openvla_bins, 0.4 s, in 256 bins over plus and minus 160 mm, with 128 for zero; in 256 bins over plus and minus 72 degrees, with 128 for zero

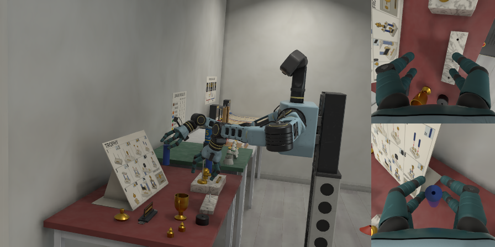R -102 105 1997, -77 57 -27, -43 -16 89, 27, tips 19 -22 131, 19 21 131, -19 24 132, -19 -23 132. L 77 211 1663, -34 83 44, 93 37 1, 70, tips 19 43 131, 19 -43 131, -19 -43 131, -19 43 131. Base. Camera 587, 6 -99 -14

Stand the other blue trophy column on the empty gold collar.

178 87 90 128 123 127 62 128 128 128 128 128 128 128 127 128 128 129 127 128 128 128 128 128 128 161 128 128 128 128 128 128 128 128 128 128 128 128 128 128 128
